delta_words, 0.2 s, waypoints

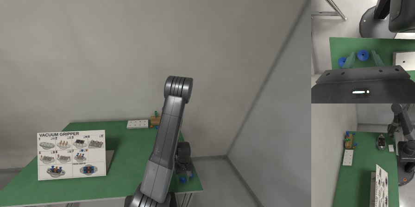R 167 728 331, 4 97 -26, -98 0 -18, 50. Base. Camera 1601, 0 49 87, 100 0 0

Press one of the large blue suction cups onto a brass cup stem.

R right 0 tipaway 1 close 41 B500500500
